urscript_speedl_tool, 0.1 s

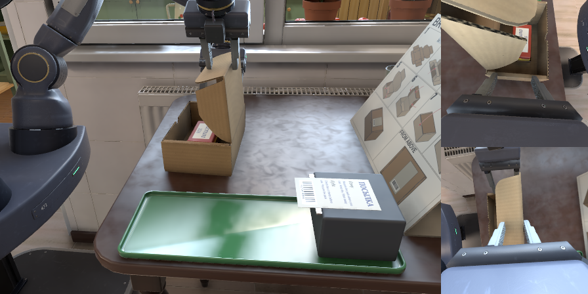R -3 202 711, 6 91 40, 99 0 -15, 40. L -11 331 851, -11 82 -57, -98 0 19, 74. Base. Camera 410, -1 48 88, 100 3 0

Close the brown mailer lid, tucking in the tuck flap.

speedl(in_tool([-0.024, -0.086, 0.057, -0.04, 0.00, 0.08]), a=5) # right
rq_move(162) # right
speedl(in_tool([-0.003, -0.005, -0.006, 0.01, -0.04, 0.04]), a=5) # left
rq_move(81) # left
set_base([0.000, 0.000, 0.00])
